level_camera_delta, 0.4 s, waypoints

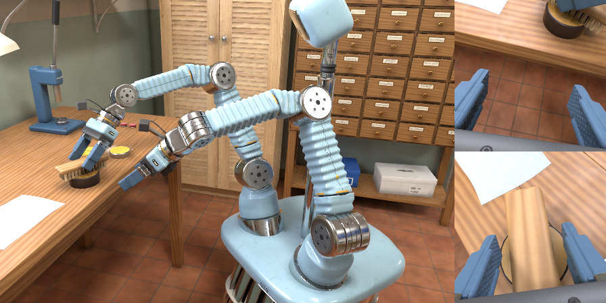R -403 456 973, -47 71 -52, -74 0 67, 66. L -236 455 885, -75 64 15, 20 0 98, 86. Camera 522, 1 40 92, 100 -2 0

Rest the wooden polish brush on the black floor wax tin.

R505485505500501500528 L500500500500501500500
